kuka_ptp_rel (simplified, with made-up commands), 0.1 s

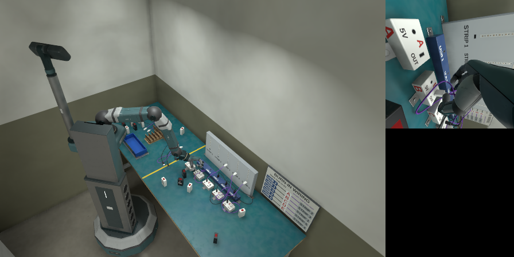R joints 82 74 90 -38 -55, 128 -637 67, -43 -51 -75, 75 -66 1, 18, tips 17 23 106, 17 70 108, 6 43 74. Torso joints 819. Base. Camera -1210 -834 1617, 75 14 -65, 20 -98 1

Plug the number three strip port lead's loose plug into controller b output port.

PTP_REL {A1 0.04, A2 0.13, A3 -0.22, A4 0.09, A5 -0.02}
GRIP(18.8)
